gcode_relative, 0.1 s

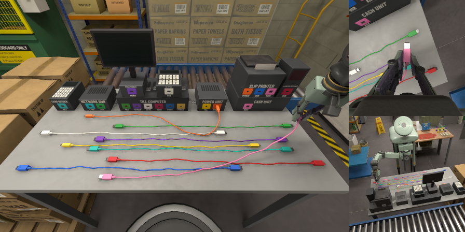R 601 -435 137, 23 -11 -97, -41 -91 0, 16. Base. Head 0 45. Camera 237 0 496, 71 0 -71, 0 -100 0

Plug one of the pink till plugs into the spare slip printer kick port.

G91 G1 X14.9 Y4.5 Z6.1 A0.1 B0.1 C5.4 S0.2
